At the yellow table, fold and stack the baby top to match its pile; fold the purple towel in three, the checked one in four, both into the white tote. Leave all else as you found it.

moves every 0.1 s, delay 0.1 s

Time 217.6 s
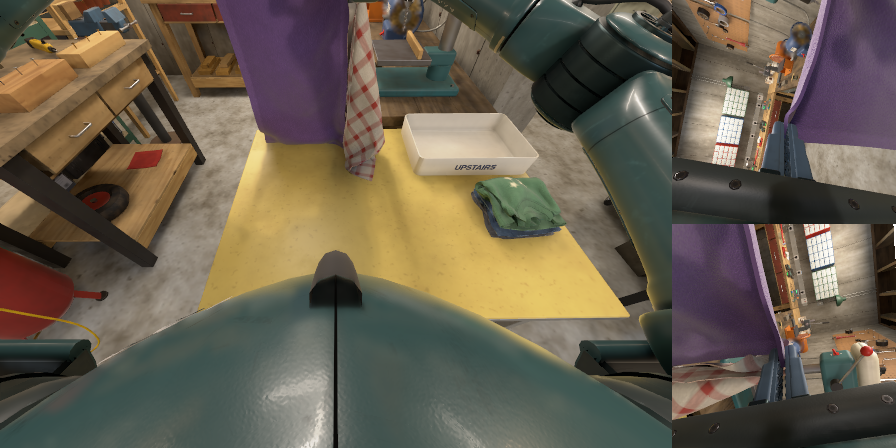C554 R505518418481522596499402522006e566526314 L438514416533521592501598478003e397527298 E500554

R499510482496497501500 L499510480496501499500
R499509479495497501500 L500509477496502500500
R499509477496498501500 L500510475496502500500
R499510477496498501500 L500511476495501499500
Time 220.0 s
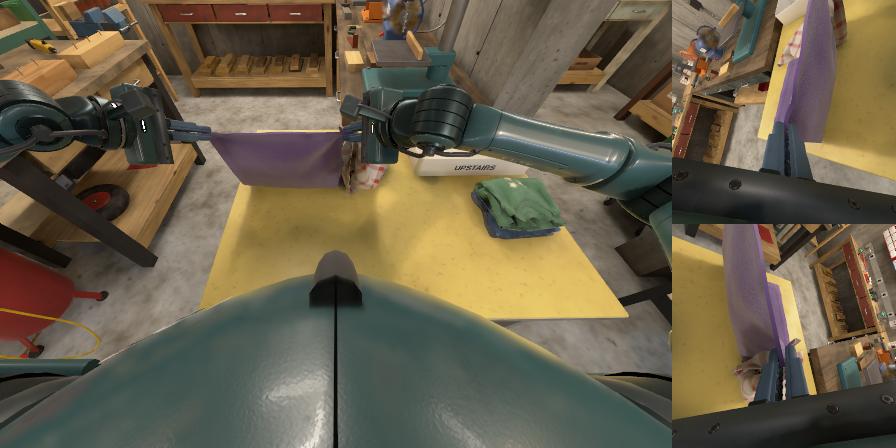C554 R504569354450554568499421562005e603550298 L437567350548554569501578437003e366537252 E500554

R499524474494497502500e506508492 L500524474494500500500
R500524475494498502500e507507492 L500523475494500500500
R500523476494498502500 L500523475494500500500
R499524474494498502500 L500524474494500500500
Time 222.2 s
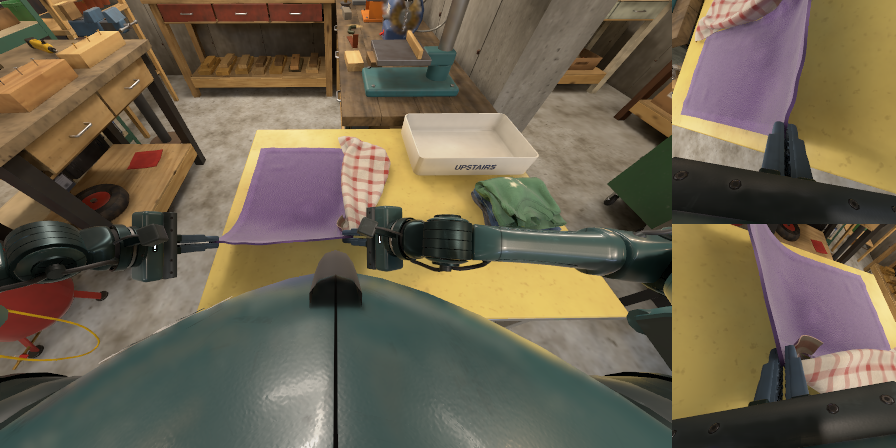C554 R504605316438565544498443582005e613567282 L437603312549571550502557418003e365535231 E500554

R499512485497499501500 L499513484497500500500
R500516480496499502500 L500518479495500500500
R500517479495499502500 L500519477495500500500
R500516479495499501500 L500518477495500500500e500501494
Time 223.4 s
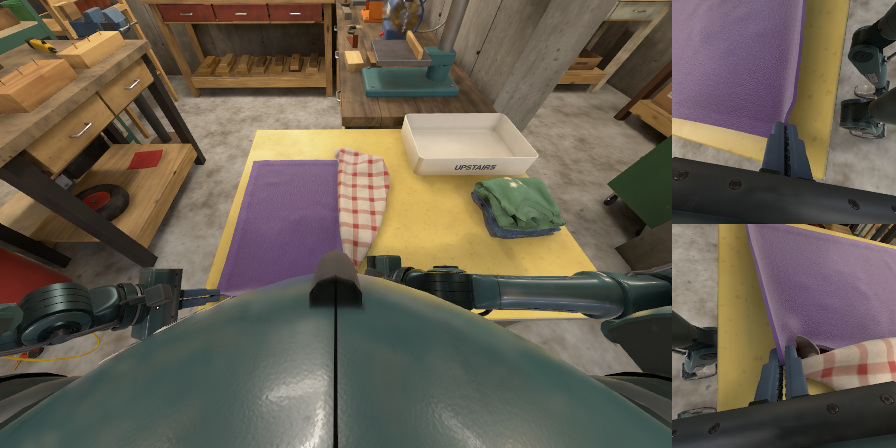C554 R503620297433567530498457590005e615574272 L437621291549578538502542409003e365534227 E500554

L500500500
hold
R500499500500500500511 L500500500500500500513
hold
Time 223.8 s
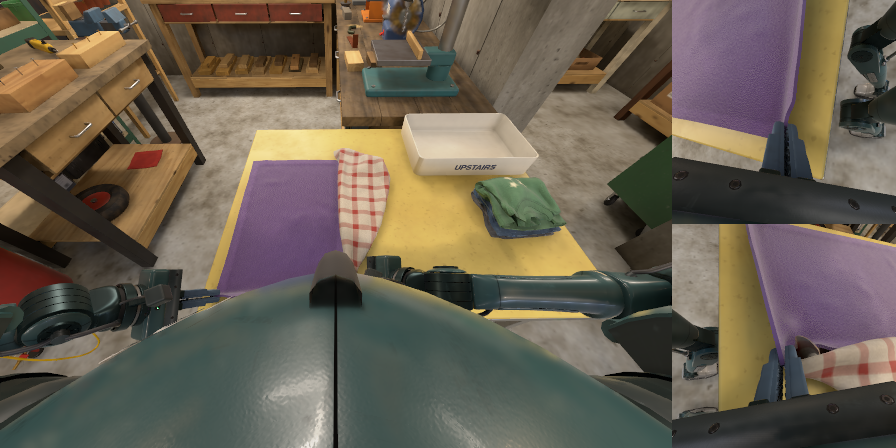C554 R503620297433568530498458591009e615574272 L437621291549578538502542409008e365534227 E500554

R500499500500500500515 L500499500500500500516
R501498499 L499497499
R502497498500500500505 L498497498500500500505
R503496497 L497497497
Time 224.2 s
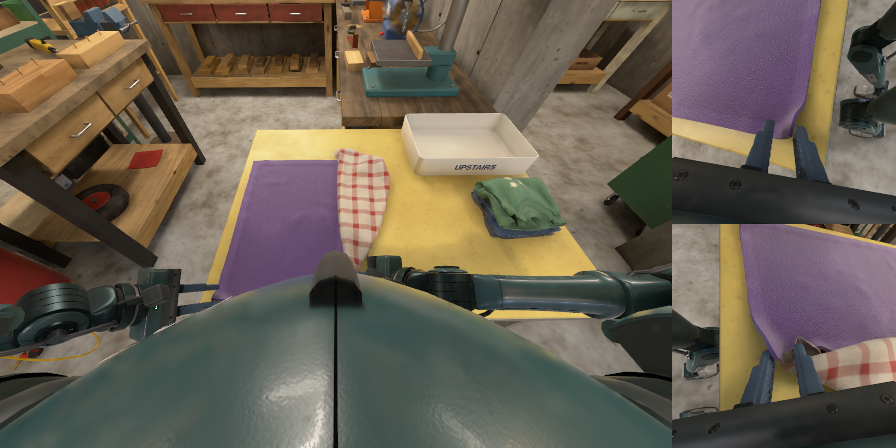C554 R504620296433567530498458591028e615574272 L436620290549578538502542409027e366533226 E500554

R505497497 L496497497
R507498498497500499500 L494496498498500500500
R508497499494500498500 L492496498496500500500
R511493499490501497500 L489494498494500501500
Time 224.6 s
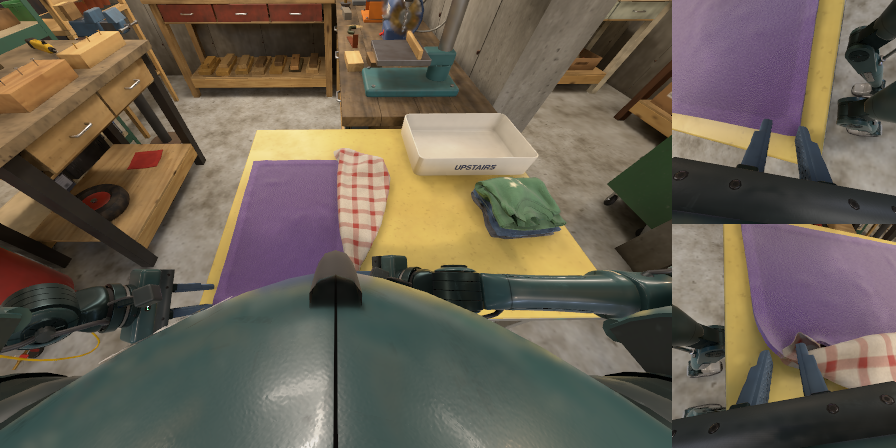C554 R506618295434570527498462592029e617570272 L434618289550579535502539408028e366530224 E500554

R515489498486502496503 L486490497491500501503
R515485498485502495500 L487487497490500500500
R513482501486502493503 L489485499492500500500
R512474510488502489500e496474522 L490481502495500501500
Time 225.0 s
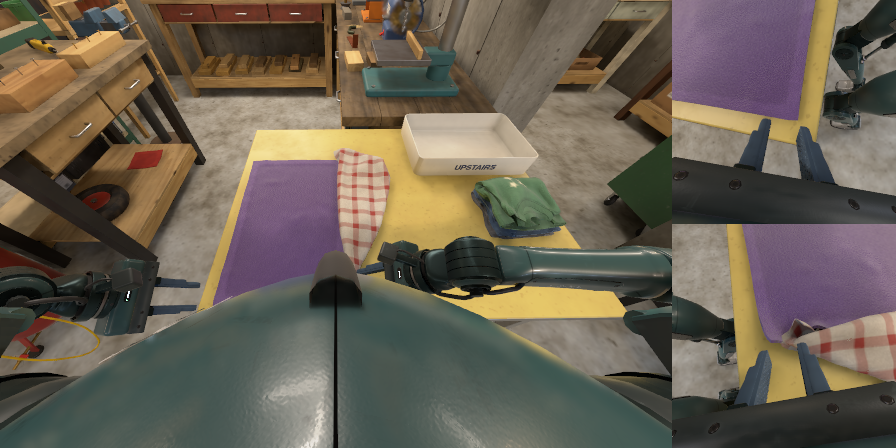C554 R512613295439578515498480598033e620563274 L429614288549583526502528404031e367528221 E500554

R511467519491501486503e490471529 L491477505498499502500e504498486
R511467526492501485500 L493473509500499502500
R511472528493503486500 L493471513500499503504
R511481526496508491500 L494473515500499503500
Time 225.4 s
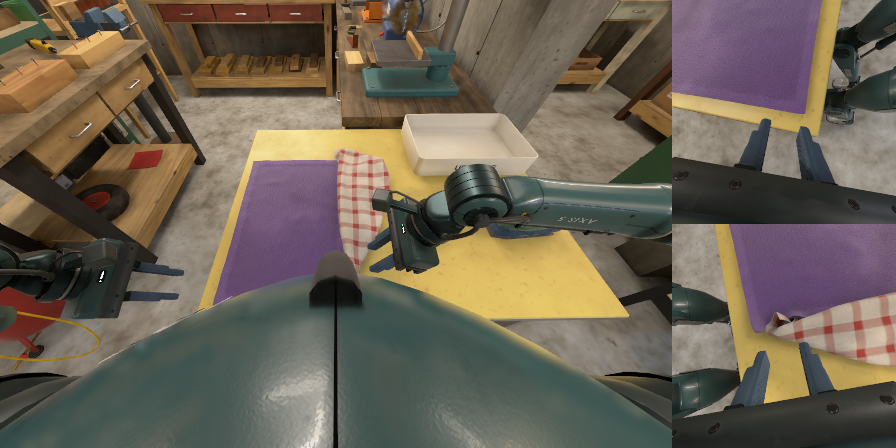C554 R517600303457590505498493600036e616552285 L425603291547585524502526403031e368527216 E500554

R512489525499513495500 L495477517500499503504
R514494524500515498500 L497484517500499503500
R516495523501516499503 L499491517501499502500
R517495523502517499500 L499496518502499502500
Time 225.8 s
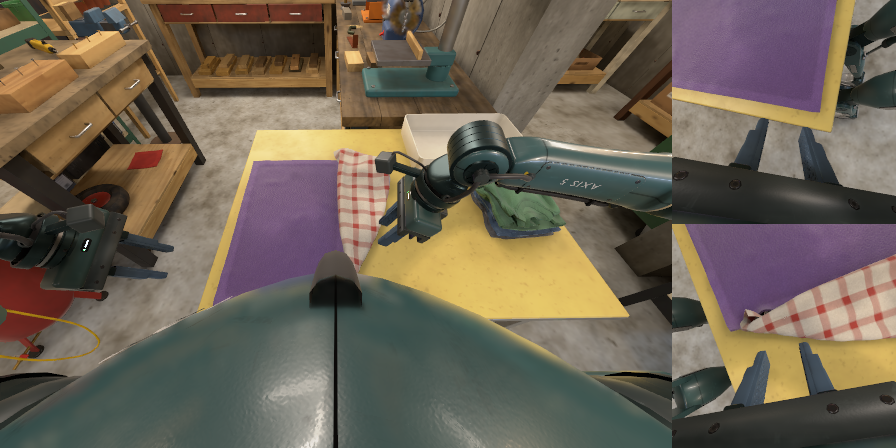C554 R523595314465593510517495599036e615547288 L423594298542587524502526403037e368528218 E500554

R517496522502517498504 L500499518503500502500
R518497521501517498500 L500501519504500502500
R518497522502517499500 L499501520504499502500
R518497522502517499500 L500500521503499502500
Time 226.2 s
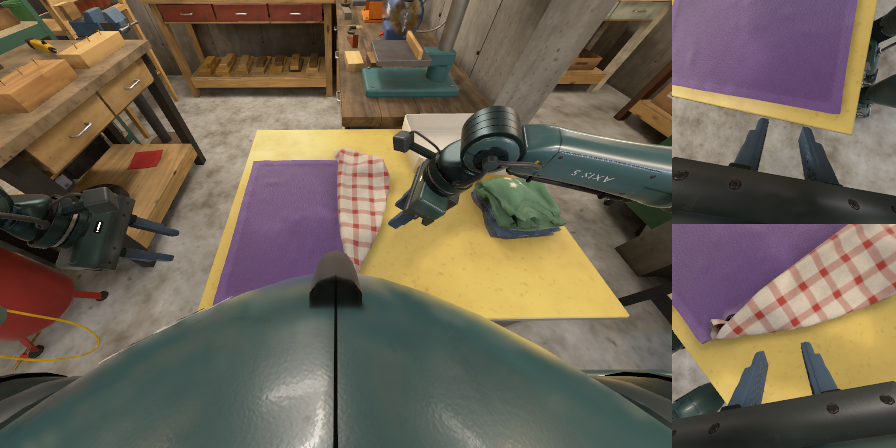C554 R531593324471593521541493591040e617546286 L423594306539587529502530405037e366530224 E500554

R517497522501517499503 L500500522503499502503
R515498522501516499500e500495501 L500501523503499502500
R513498523502516498500 L500500524503499502500
R510499524502516498500 L500500525504499502500
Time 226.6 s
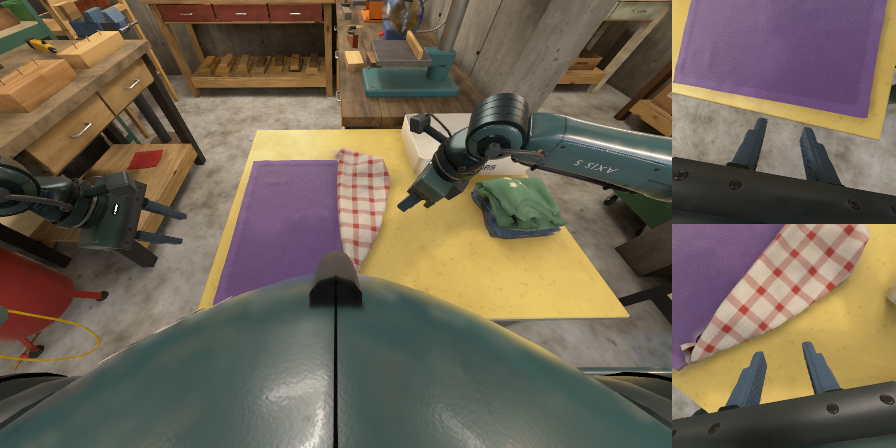C554 R538592334478593529563490577043e618544285 L423594316536587533502534406040e365534232 E500554

R508500525502517499500 L500500526504499502500
R505500526503516501500 L500500527503499502500
R502499527503516502500 L500500529503499502500
R498500529504516504500 L500501530504499503500
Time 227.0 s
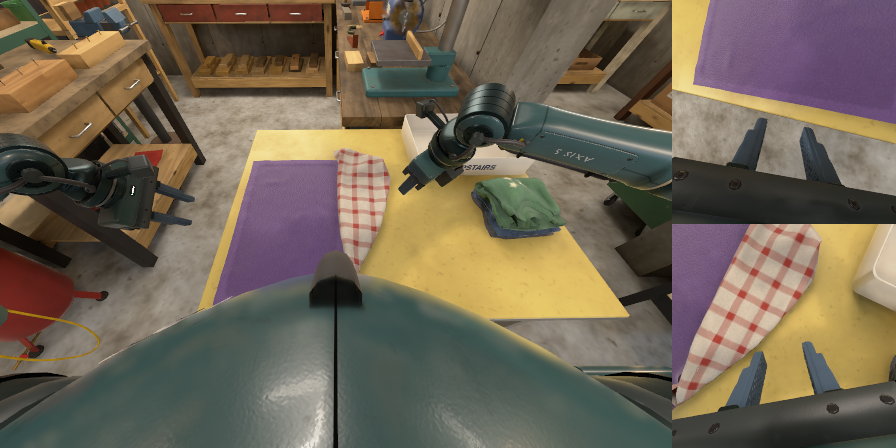C554 R540592345487592537580488559043e615545289 L423594328533586538503539408040e365537242 E500554

R494500531505515505500 L500501530504499503503
R491501533506515505500 L500500531503499502500
R488501534506515505500 L500500532503499502500
R485501535505515505500e477503518 L500501534504500502500e506505526
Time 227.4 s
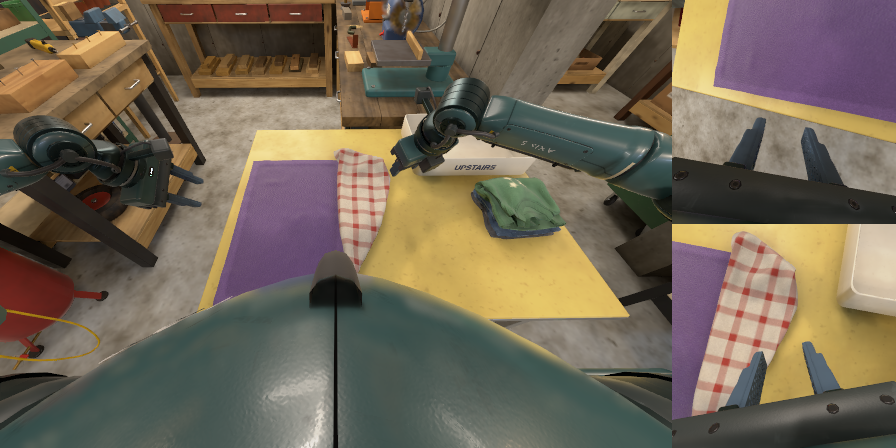C554 R536592361490588547593492535043e607548296 L423594343529586543502544410043e367542255 E500554

R483501535505515505500e475502519 L500501534504500502500
R480502536506515505500 L500501535503499502500
R480502535506514505500 L500501534503499502500
R484501528504511504500 L500500527503499502500
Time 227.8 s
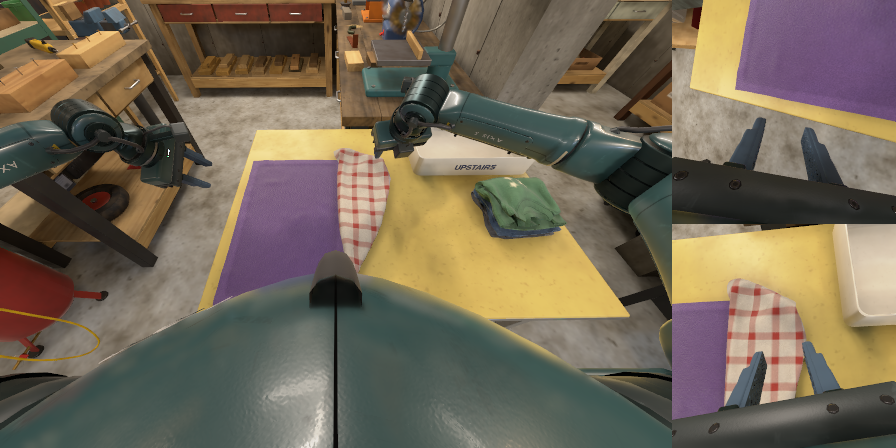C554 R529592374495584554599497515043e597549302 L423594356527584546502548412043e370544264 E500554

R489501518503508503500 L500500518
R494500509 L500500509
hold
hold
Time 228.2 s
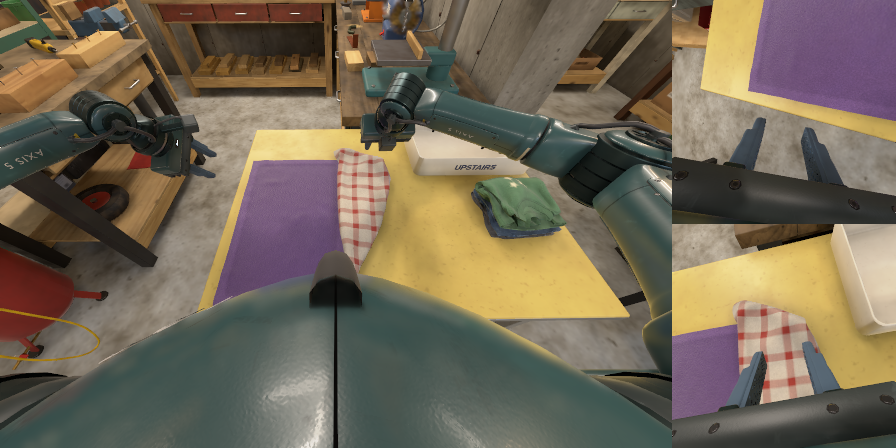C554 R525593381497582557600500505043e589550307 L423594363525584548502549413043e373546270 E500554

hold
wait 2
L501500499
hold
hold
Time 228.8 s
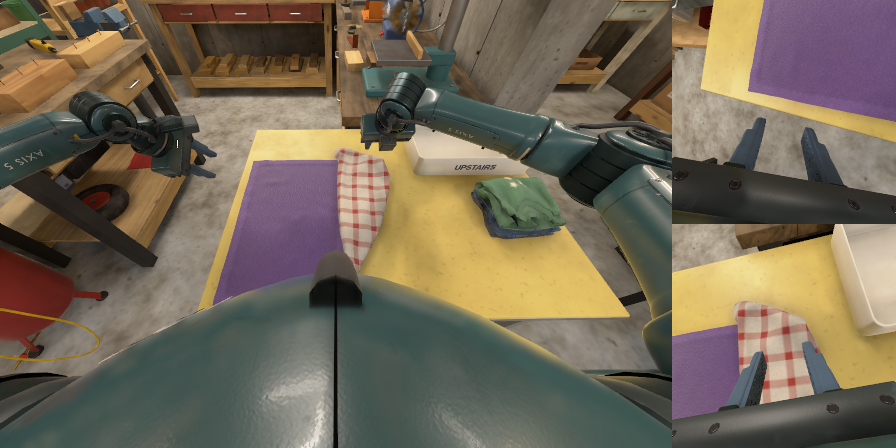C554 R525593381497582557600500506043e589550307 L423594363525584548502550413043e373546270 E500554

hold
R496505505
R491511511500500500503
R486519517
R483524522
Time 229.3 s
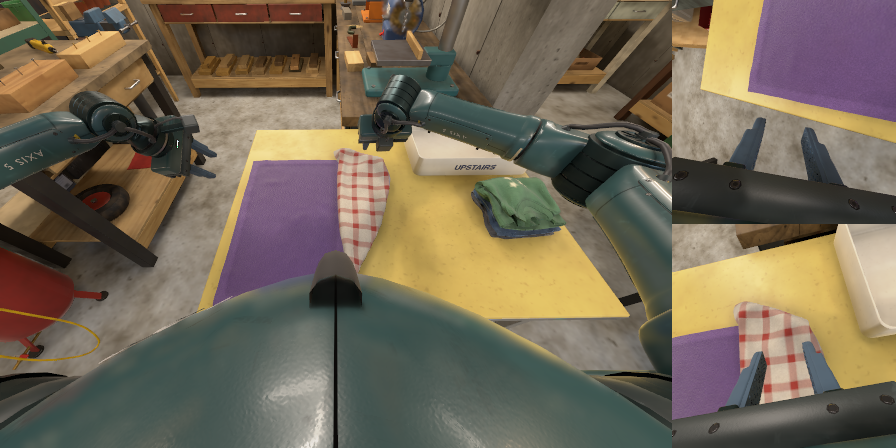C554 R523595384497582557600500506046e586551308 L423594363525584548502550413043e373546270 E500554

R483526522
R485525520
R489524518
R493523516501500500503
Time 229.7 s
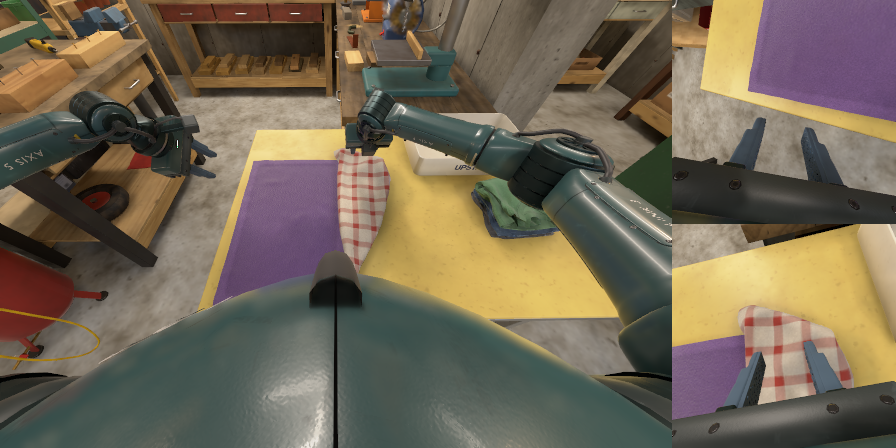C554 R516606393497582557600500506046e574556311 L423594363525584548502550413043e373546270 E500554

R497523513
R499523511500500500500
R500521509
R500519506
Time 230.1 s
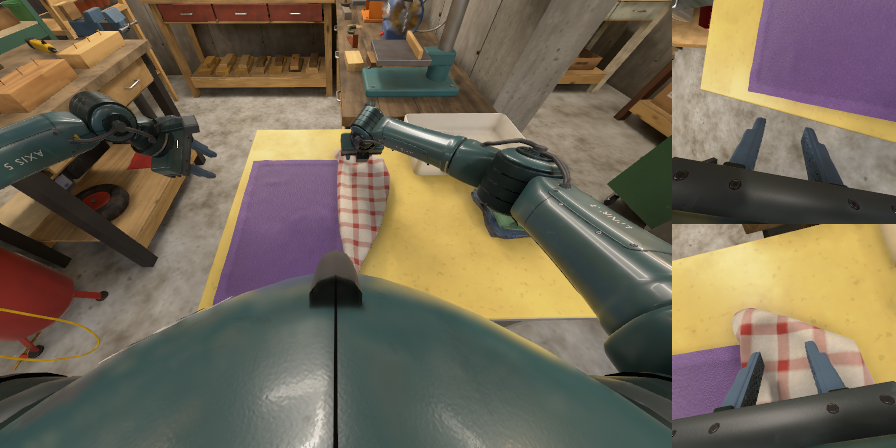C554 R514616399497582557600500505049e564560311 L423594363525584548502550413043e373546270 E500554

R500515503
R500511501500500500497
R500507500
R500504500
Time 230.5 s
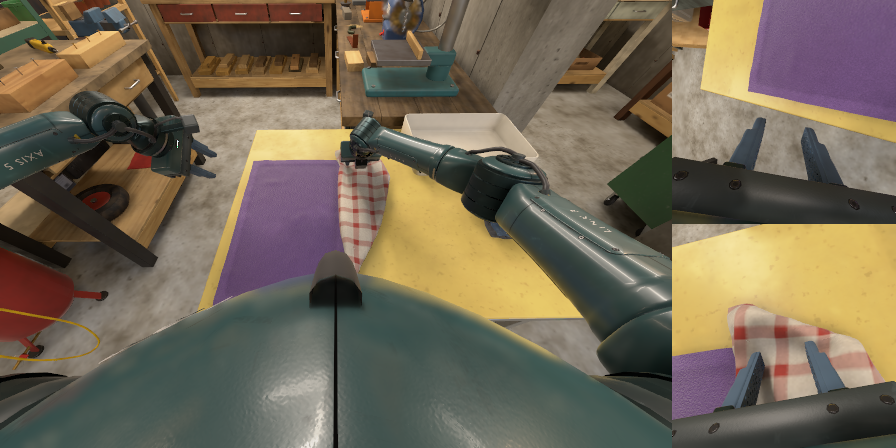C554 R514623401497582557600500505046e560563310 L423594363525584548502550413043e373546270 E500554

hold
hold
hold
R500502500500500500490
R500501500500500500490
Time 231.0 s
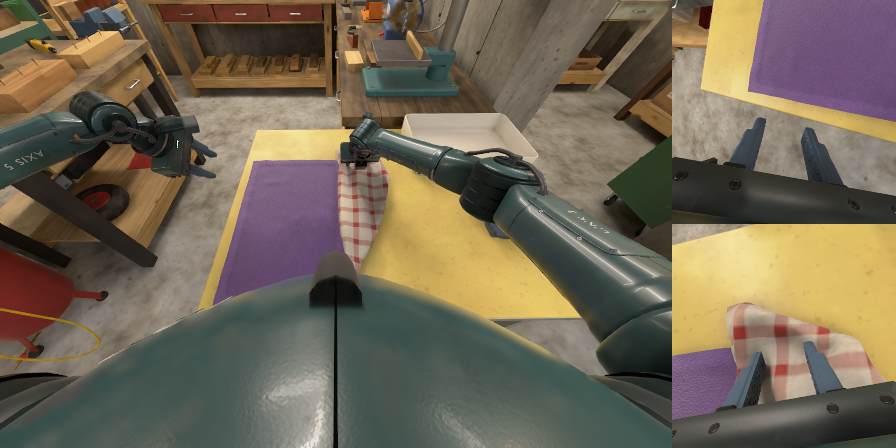C554 R514623401497582557600500505046e560563310 L423594363525584548502550413043e373546270 E500554

R500501500500500501490
R500501500500500501490
hold
R500501500499500500500
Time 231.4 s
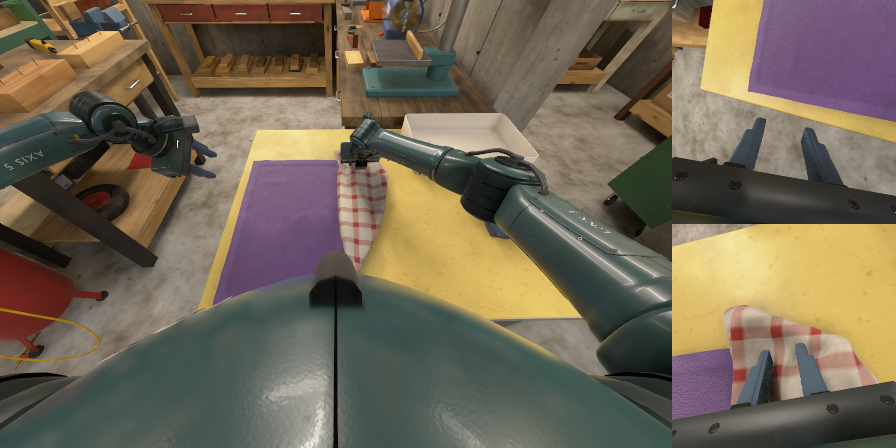C554 R514623401497582558600500505027e560563310 L423594363525584548502550413043e373546270 E500554

hold
hold
hold
R500501499500500500490
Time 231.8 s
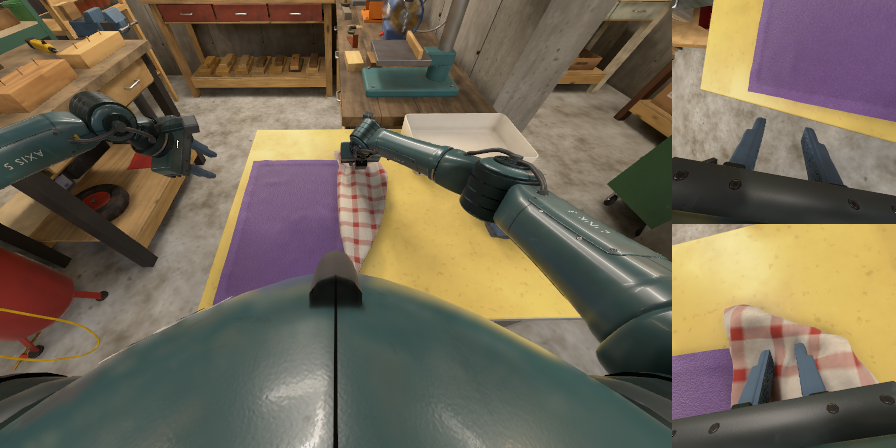C554 R514623401497582557600500505026e560563310 L423594363525584548502550413043e373546270 E500554

R500501499500500500490
R500501500
hold
R499501500500500501492
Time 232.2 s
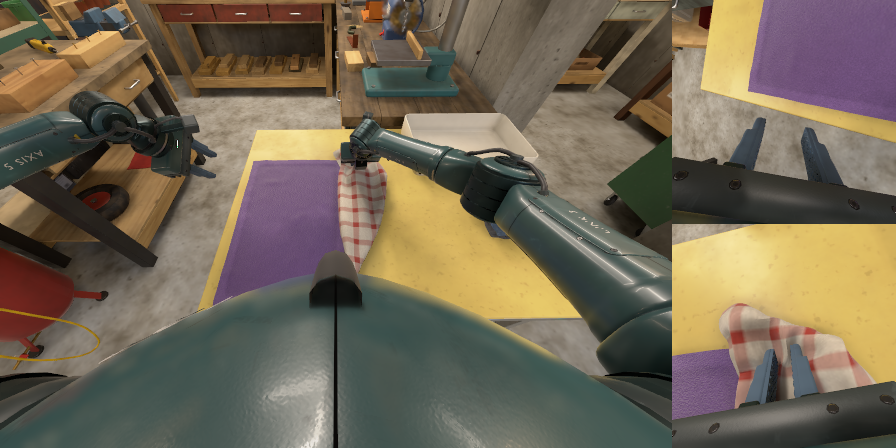C554 R514623401497582557600500505017e560563310 L423594363525584548502550413043e373546270 E500554

R499501500500500501492
hold
R500501500500500500495
hold
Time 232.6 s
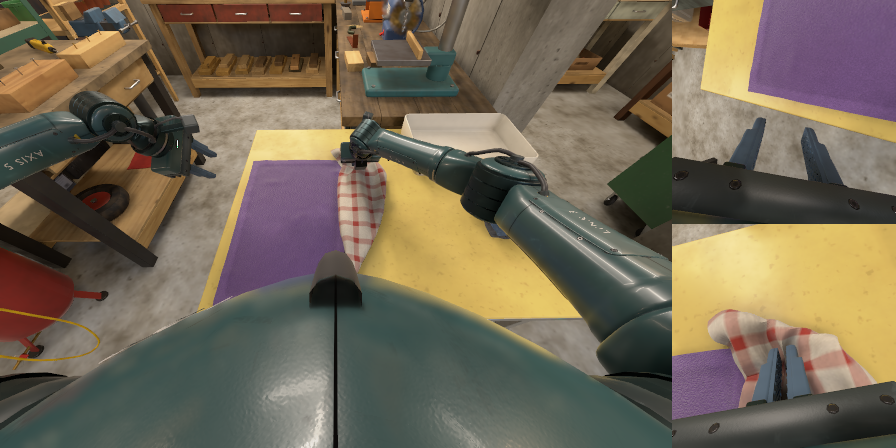C554 R514623401497582558600500505004e560563310 L423594363525584548502550413043e373546270 E500554

hold
R501502500
hold
hold
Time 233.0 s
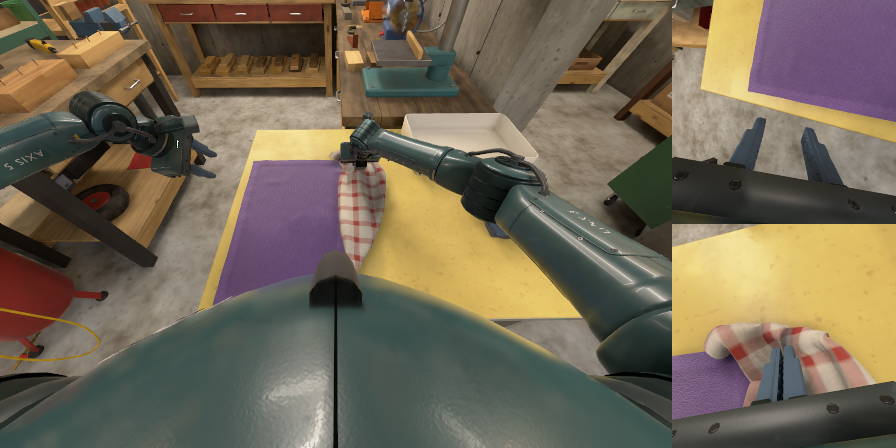C554 R514623401497581558600500506002e560563310 L423594363525584548502550413043e373546270 E500554

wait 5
R502497500
R504492499
R506484497
R507477495 L500500500
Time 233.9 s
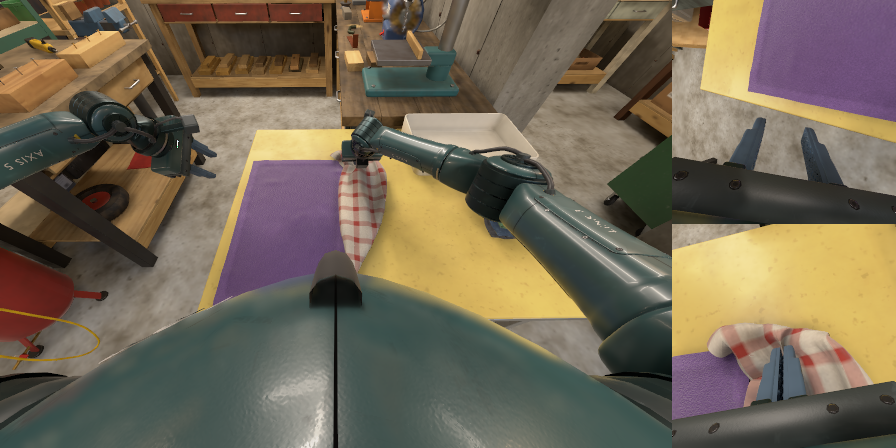C554 R515621400497582558600500506002e562562310 L423594363525584548502550413043e373546270 E500554

R508474494
R508474493
R509475492
R510475491499501500500
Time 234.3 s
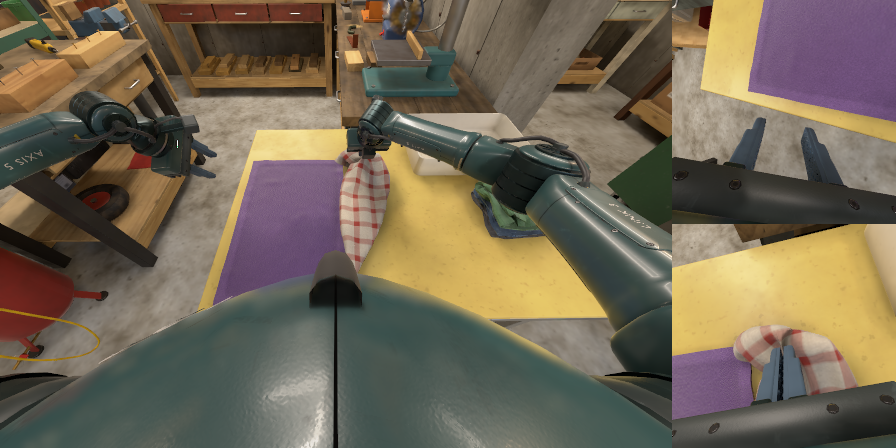C554 R518610397497582558600500506002e571558311 L423594363525584548502550413043e373546270 E500554

R511475489499503500500
R511475488500504500500
R512474487500505500500
R513474485500505500500
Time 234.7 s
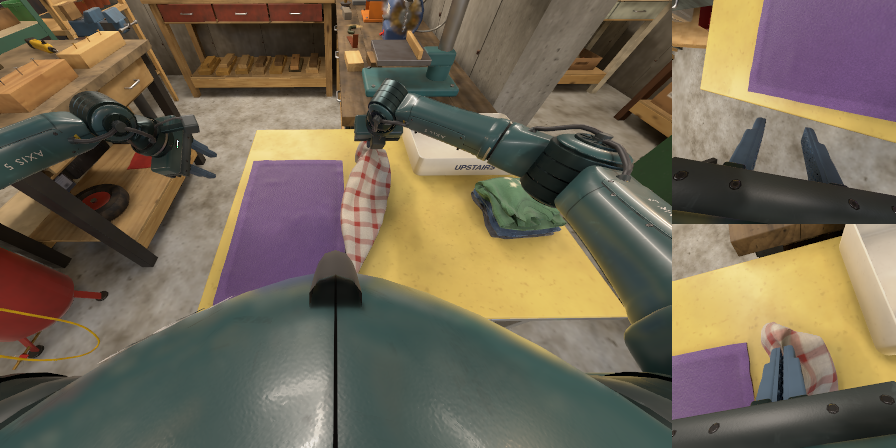C554 R524597392500582558600500500002e581552309 L423594363525584548502550413043e373546270 E500554

R513475483500504500500
R513475482500504500500e517486496
R514475482499505500500
R514475482499505500500
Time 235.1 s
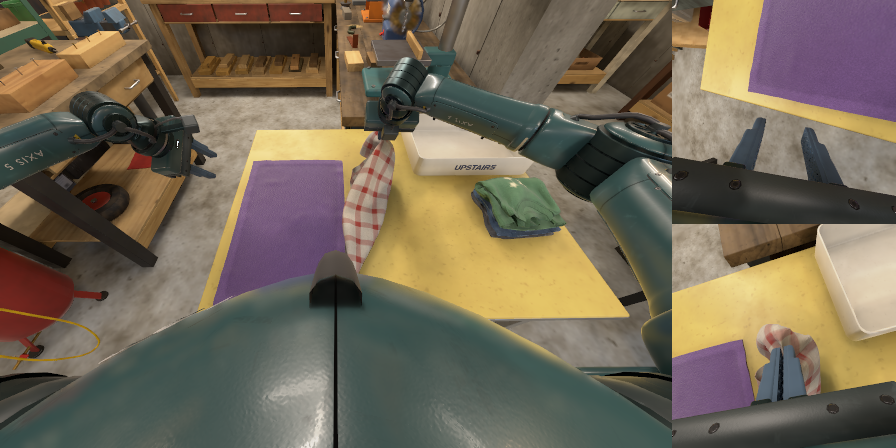C554 R530586384503582557600500494002e589547307 L423594363525584548502550413043e373546270 E500554

R514477481499505500500
R514477480499506500500
R514478480498507500500
R515479479496508500500
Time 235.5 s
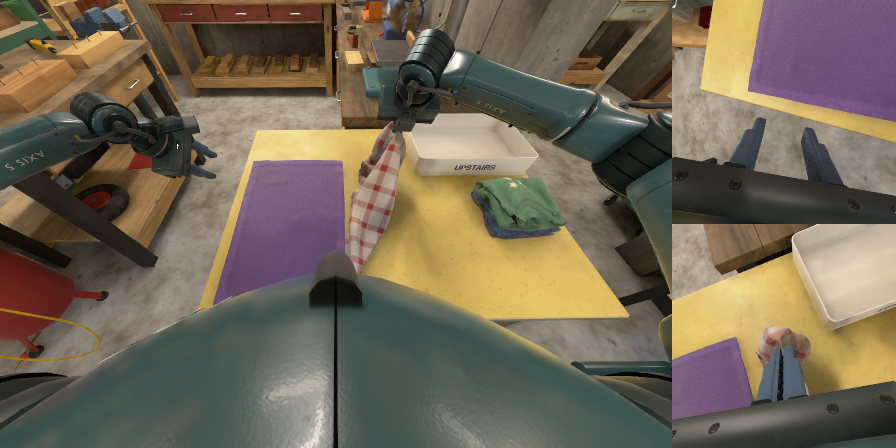C554 R536577376507582556599500486002e594544305 L423594363525584548502550413043e373546270 E500554

R515480478495509501500
R514481479496509501500
R512485483497507501500
R507491489497505500500
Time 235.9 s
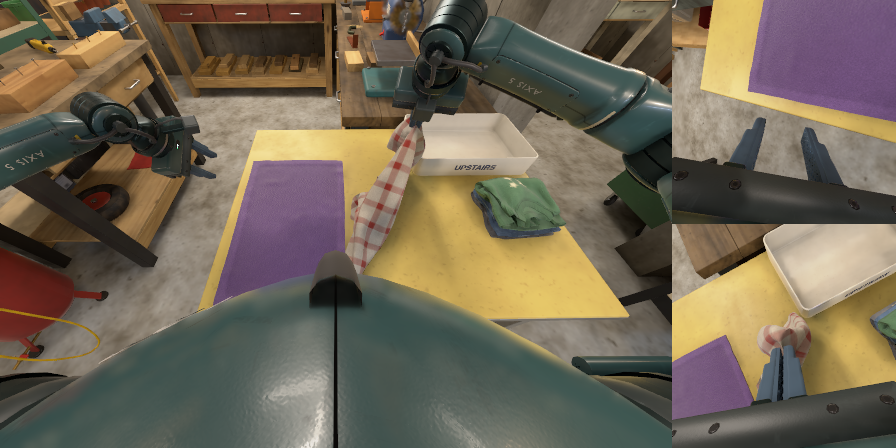C554 R542569367513586550597501474002e598540303 L423594363525584548502550413043e373546270 E500554

R504496495
R501499498
hold
hold
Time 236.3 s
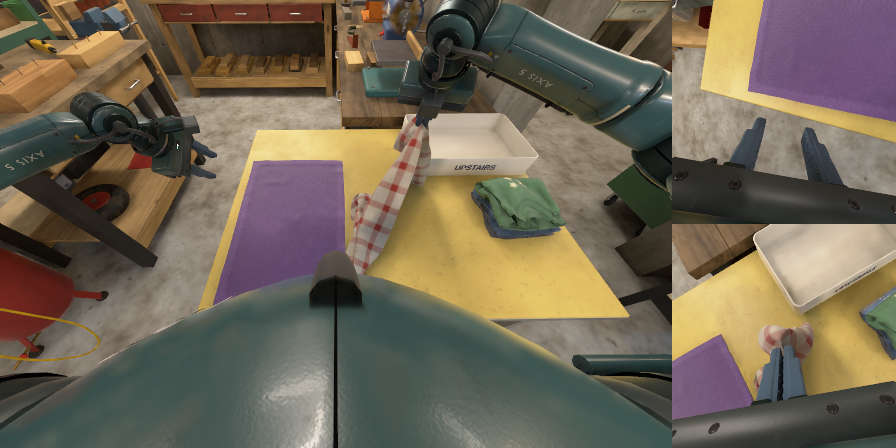C554 R544567365515587548596500471002e599538302 L423594363525584548502550413043e373546270 E500554

hold
hold
hold
hold
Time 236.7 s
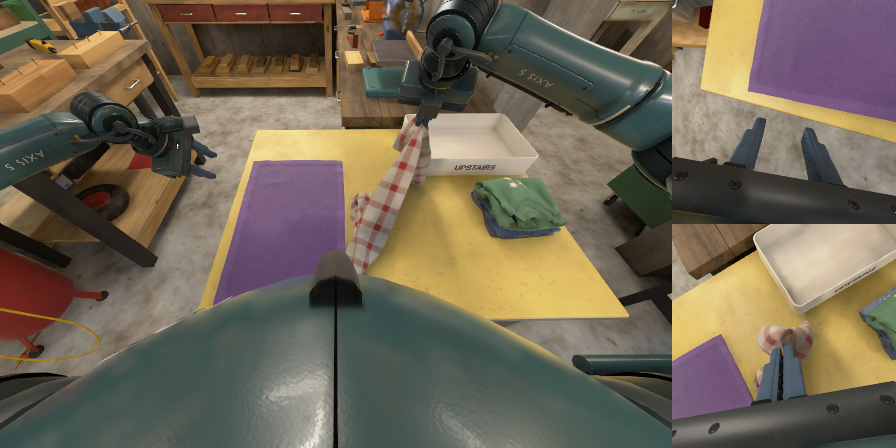C554 R544567365515587548596500471002e599538302 L423594363525584548502550413043e373546270 E500554

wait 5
R503504498499500501500
R506510496498500501500
R511518493497500501500
R515524490496500501500
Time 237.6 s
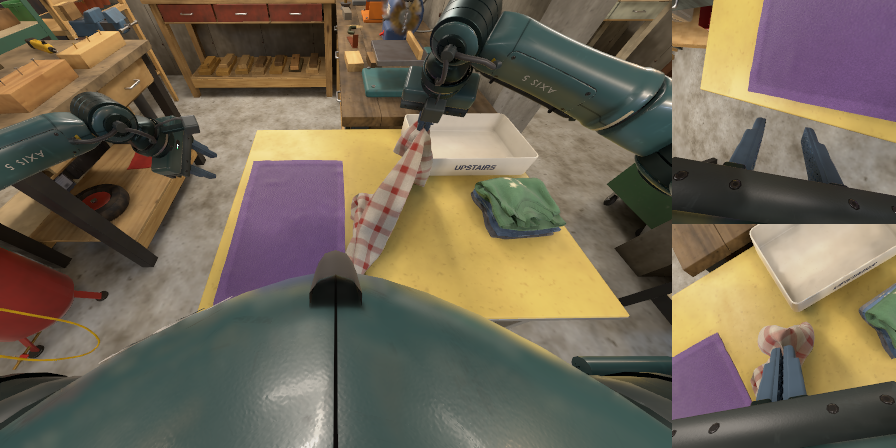C554 R546571363514588546596500471002e602540300 L423594363525584548502550413043e373546270 E500554

R517527488495500502500
R516527488495500502500
R515527488495500501500
R514527488495500501500
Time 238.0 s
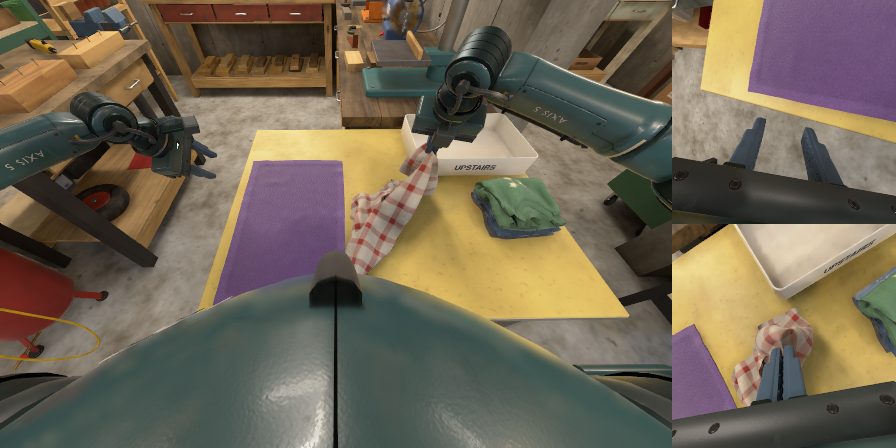C554 R552582359512591540596500471002e607544296 L423594363525584548502550413043e373546270 E500554

R514527488495500501500
R514527487496500501500
R513527487496500501500
R512528488496500501500
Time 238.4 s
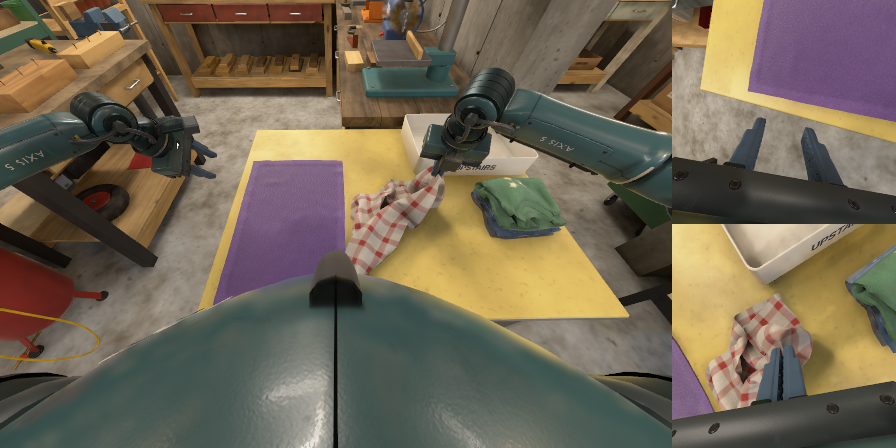C554 R559594353510594534596500471002e612549290 L423594363525584548502550413043e373546270 E500554

R512528488496500501500e509505488
R512528487497500501500e510504487
R511528487497500501500
R511527487496500501500
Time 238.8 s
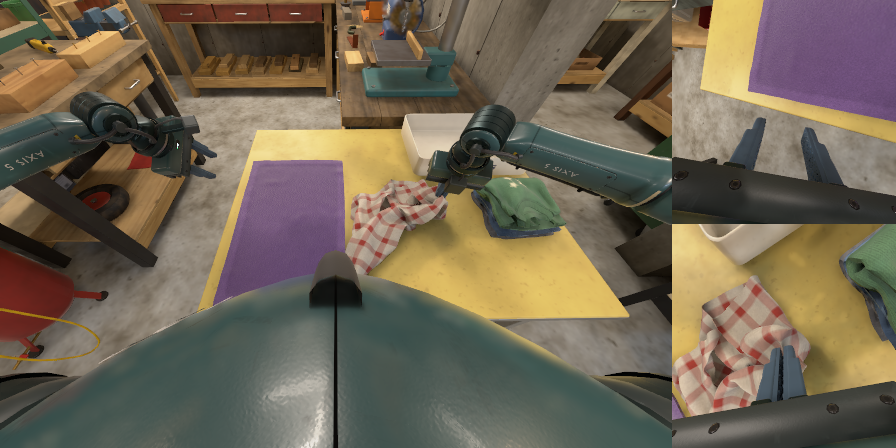C554 R564606348509595529596500471002e617551285 L423594363525584548502550413043e373546270 E500554

R509521490497500501500
R505514493498500501516
R502507497
hold
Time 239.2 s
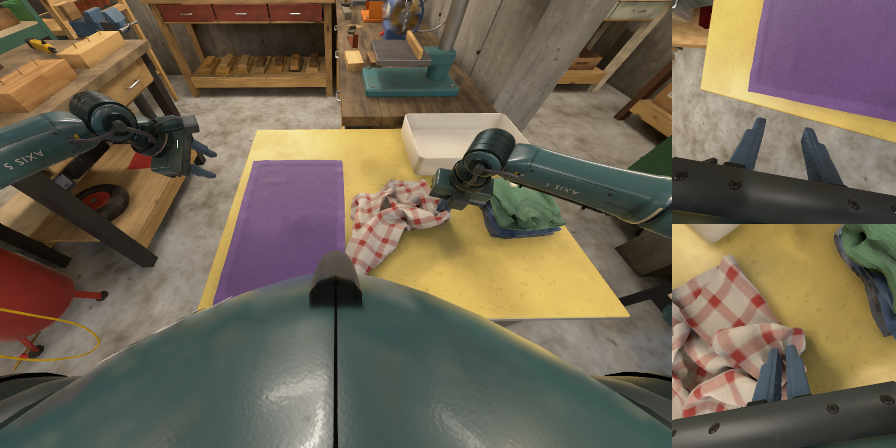C554 R567614344507597525596500471012e619553281 L423594363525584548502550413043e373546270 E500554

R500500500
R500500500500500500516
R500497500
R500495500
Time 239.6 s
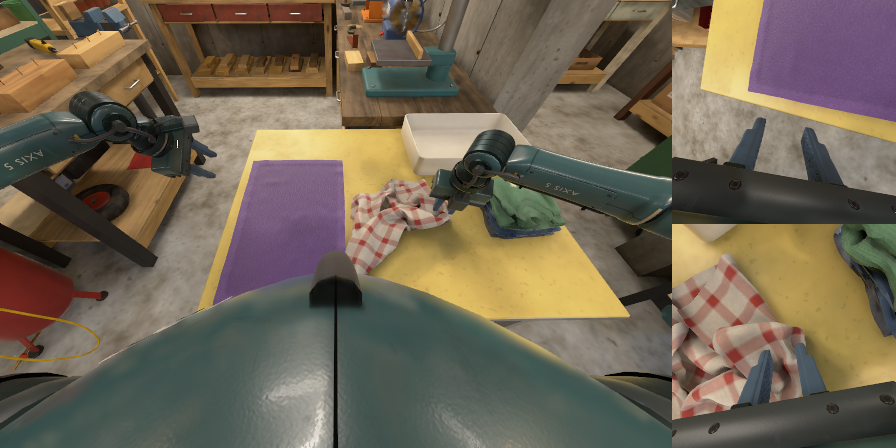C554 R567614344507597525596500471032e619554281 L423594363525584548502550413043e373546270 E500554

R500496500
hold
hold
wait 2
R499490501 L500501501
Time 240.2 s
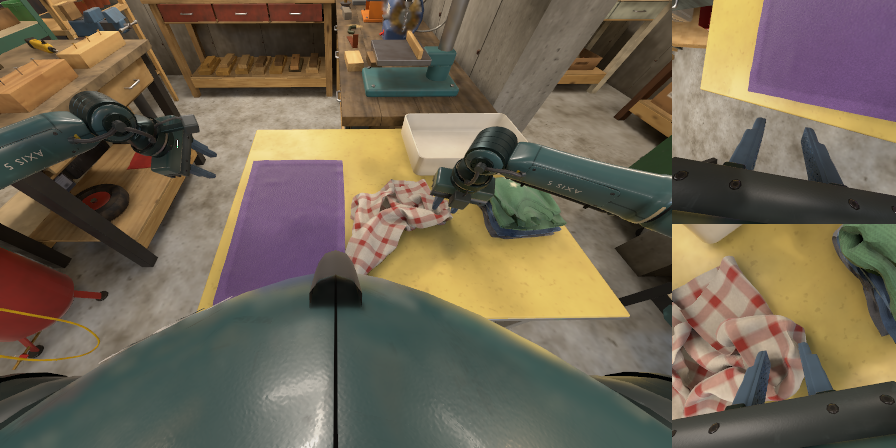C554 R567613344507597525596500471034e619553281 L423594363525584548502550413043e373546270 E500554

R498479503500501500505 L501501503
R496468505 L502502506
R493462507500499500504 L502502507499500500500
R492469508500495499500 L502502508
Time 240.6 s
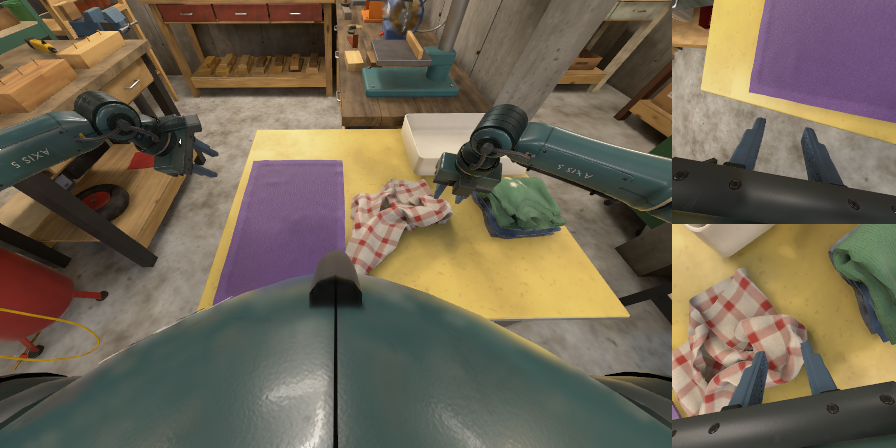C554 R566602346508597525596500471041e619551282 L424595365525584548502549413043e373546271 E500554

R491482509501490498500 L502502508499500500500
R490490510501487497500 L503503508499500500500
R489492511501485497500 L503503508499500500500
R486493511502484497500 L503502508499500500500
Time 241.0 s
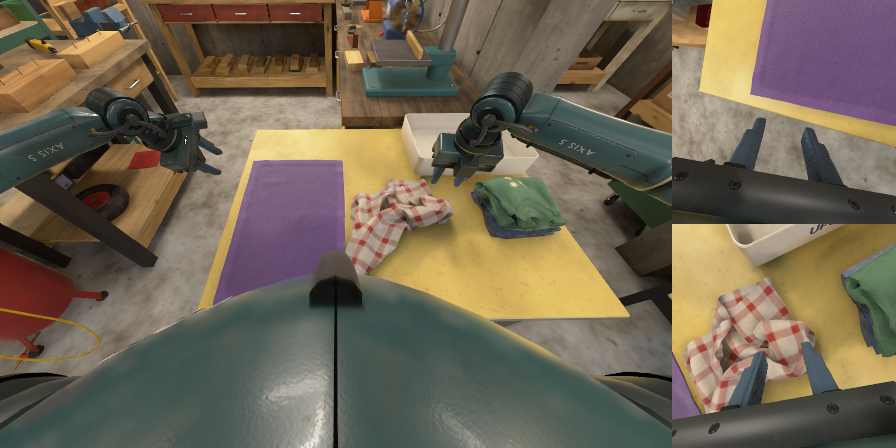C554 R561594350507596527599497486041e616548286 L425596368525585547502548412043e376547275 E500554

R486493511502484497500 L502502508
R485494511502484496500 L502502508499500500500
R484494512501484496500 L502503508
R483495512501484497500e489494512 L503502509499500500500
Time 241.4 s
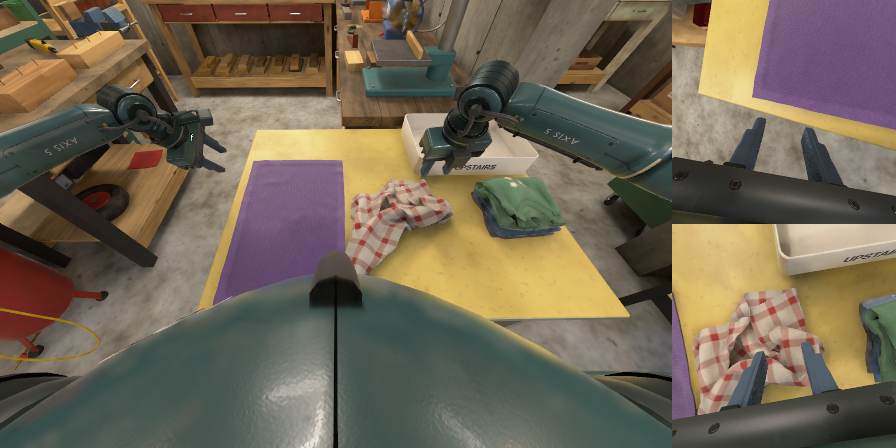C554 R555591354505595531599492511041e612547291 L426597371526586545502546411043e378548278 E500554

R482496513502483497500 L503502508
R482496513502484497500 L502502508499500500500
R481496513501484497503 L502503508
R481497513501484497500 L503503508499500500500
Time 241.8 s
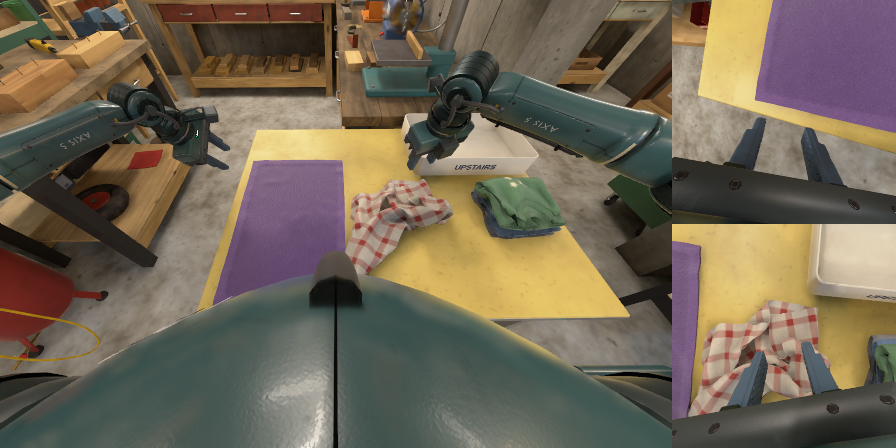C554 R547589360501594534593486534041e607545296 L427598375526586544502545411043e380549282 E500554

R481498513502484497500 L503503508
R481498514502484496500 L502502508499500500500
R481498514502484496500 L502502508499500500500
R480499514502484497500 L502502508499500500500
